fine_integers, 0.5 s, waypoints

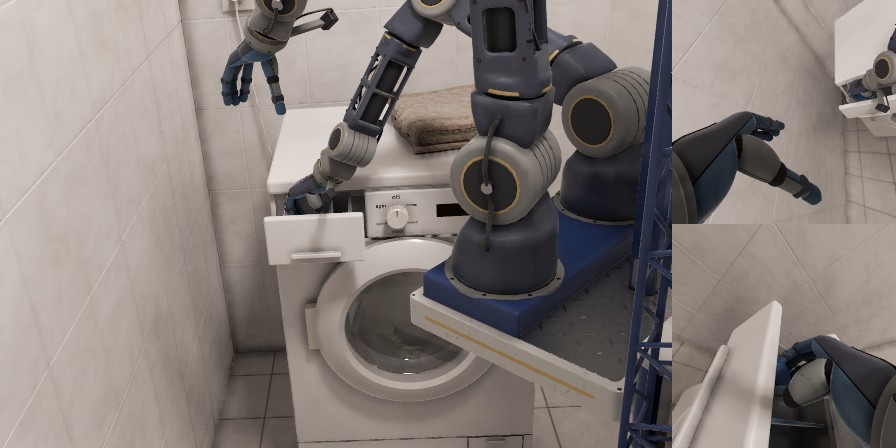R 775 12 780, 9 -6 -99, 94 34 7, 29, tips 13 20 104, 18 62 105, 3 63 105, -10 57 102. L 599 222 1124, 0 0 -100, -100 0 0, 81, tips 13 10 103, 18 -89 104, 3 -89 105, -11 -90 102. Camera -357 924 1500, 67 -59 -45, -68 -73 -7
77506,1186,78019,17410,24819,94,2942,1333,2019,10400,1816,6191,10497,349,6251,10478,-1022,5739,10224,59857,22242,112435,22213,-22196,-20,8060,1259,1028,10332,1776,-8899,10427,337,-8948,10526,-1057,-9013,10209

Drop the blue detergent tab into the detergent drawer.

77736,1018,76093,17400,24822,116,3373,1332,1674,10412,1781,6527,10508,344,6558,10476,-1022,6139,10224,59873,22220,112435,22213,-22195,-22,8060,1259,1028,10332,1776,-8899,10427,337,-8948,10526,-1057,-9013,10209
